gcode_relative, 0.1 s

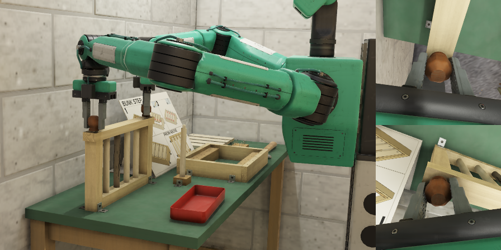R 608 -43 245, 0 0 -100, -38 92 0, 33. L 649 284 244, 0 0 -100, -100 8 0, 34. Camera 68 1591 475, 23 -96 -16, -97 -24 3

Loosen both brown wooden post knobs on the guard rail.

T1 G91 G1 X0.0 Y0.2 Z0.0 A-0.1 B0.1 C12.8 S0.0
T2 G91 G1 X-0.1 Y0.2 Z0.0 A0.0 B0.0 C13.4 S24.0
